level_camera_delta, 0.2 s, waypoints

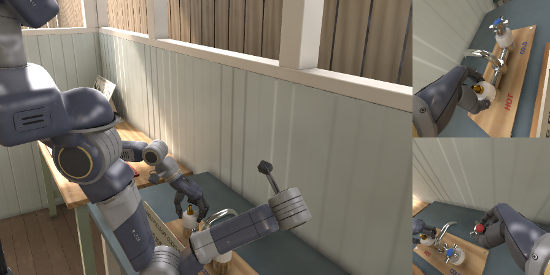R 159 520 824, -42 70 57, 80 0 59, 12, tips 14 28 124, 15 64 125, 6 45 62, -10 43 55, -22 42 51. L -53 658 1034, 0 100 0, -98 -1 20, 44, tips 16 -18 124, 25 -77 125, 6 -77 125, -10 -41 58, -21 -40 53. Base. Camera 740, 0 35 94, 100 0 0

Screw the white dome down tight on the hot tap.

R500500500500500500488t505538483i508463480m500500500r500500500l500500500 L499501499500544500485t503462487i497521495m500518495r499499499l500500500
